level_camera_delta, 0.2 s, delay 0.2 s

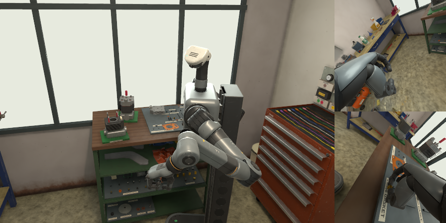R 176 936 1705, 1 100 1, -100 1 -2, 0, tips 17 34 107, 25 55 109, 6 45 63, -13 42 57. L -19 672 739, 0 100 0, 97 0 -25, 10, tips 18 -28 107, 26 -65 109, 6 -44 75, -13 -40 67. Camera 957, 1 43 90, 100 -2 0

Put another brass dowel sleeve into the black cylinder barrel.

R436482526500500500500t502505498i500494497m500500500r500499500 L500500500500500500501t500500500i500500500m500500500r500500500
